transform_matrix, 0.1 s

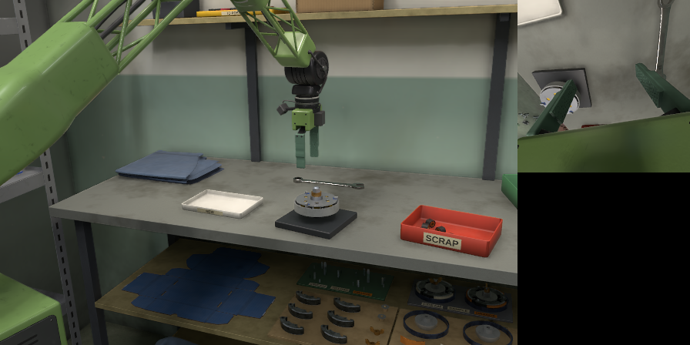R 1020 -3 125, 0 0 -100, 97 23 0, 104. Base. Camera -145 -722 511, 76 58 -30, 60 -80 -4
matrix: -0.227 0.974 0.002 1.020 0.974 0.227 0.002 -0.003 0.002 0.002 -1.000 0.125; gripper: 0.104
base: 0.000 0.000 0.000

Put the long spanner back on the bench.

matrix: -0.227 0.974 -0.001 1.019 0.974 0.227 0.002 -0.003 0.002 0.000 -1.000 0.126
